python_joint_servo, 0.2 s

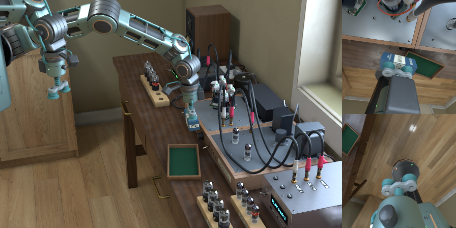R joints 144 0 63 92 60 -53 4, 459 16 374, 0 0 -100, 0 -100 0, 40. L joints 113 10 -35 68 -35 -38 39, 627 488 120, 6 5 -100, 62 -79 -1, 0. Torso joints 665. Camera 1381 -949 1010, -44 76 -48, 87 50 -2
right.servo_j([2.511, -0.005, 1.103, 1.613, 1.045, -0.921, 0.071])
right.gripper.move(0.040)
left.servo_j([1.977, 0.176, -0.613, 1.186, -0.608, -0.663, 0.685])
left.gripper.move(0.000)
torso.move(0.665)

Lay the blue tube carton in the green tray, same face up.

right.servo_j([2.511, -0.004, 1.103, 1.614, 1.045, -0.920, 0.072])
left.servo_j([1.967, 0.107, -0.558, 1.192, -0.607, -0.684, 0.697])
